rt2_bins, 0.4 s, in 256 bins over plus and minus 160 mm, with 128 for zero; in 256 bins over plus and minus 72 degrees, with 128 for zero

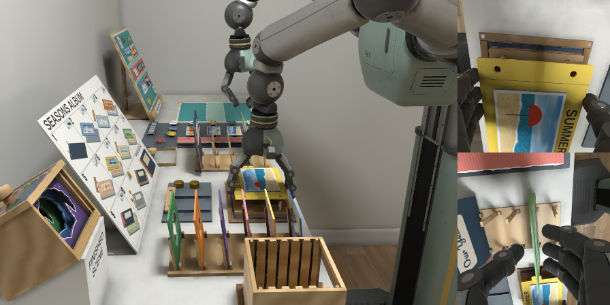R 474 -89 172, -7 1 -100, -100 5 7, 20, tips 0 -20 144, 23 18 146, 0 18 146, -23 18 146. L 470 231 49, 1 0 -100, 100 -4 1, 115, tips 0 67 146, 23 -66 147, 0 -66 147, -23 -66 147. Base. Camera 628 1124 471, -9 -93 -35, -100 9 1

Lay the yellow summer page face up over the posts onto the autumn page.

0 128 128 128 128 128 128 214 128 128 128 128 128 128 128 128 128 128 128 128 128 131 125 128 128 128 52 128 128 128 128 128 128 128 128 128 128 128 128 128 128 128
